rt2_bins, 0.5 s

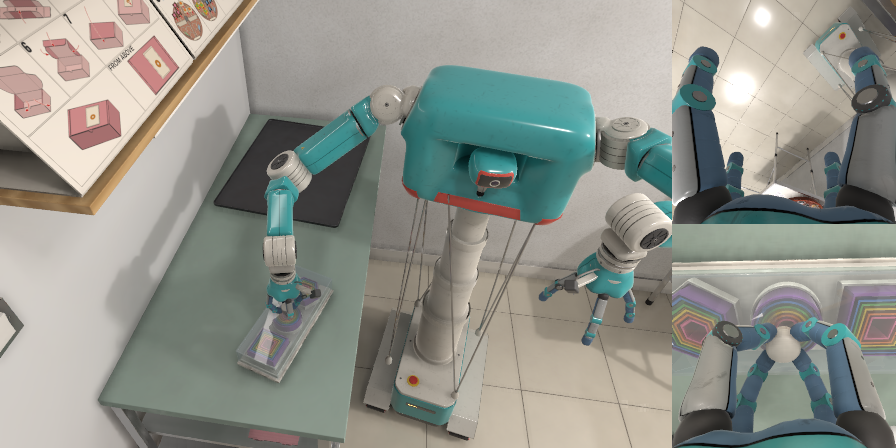R 470 -401 934, 0 1 -100, 61 -79 -1, 22, tips 0 -18 122, 17 0 122, 0 18 123, -19 0 122. L 474 213 1222, 0 0 -100, 0 -100 0, 126, tips 0 73 123, 73 0 123, 0 -73 123, -73 0 123. Base. Camera 1115 -58 1929, -68 -23 -69, -32 95 1

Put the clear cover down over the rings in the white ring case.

0 128 128 127 128 128 128 204 127 111 137 153 130 144 126 153 143 104 130 142 128 128 128 128 128 128 0 128 128 128 128 128 128 128 128 128 128 128 128 128 128 128
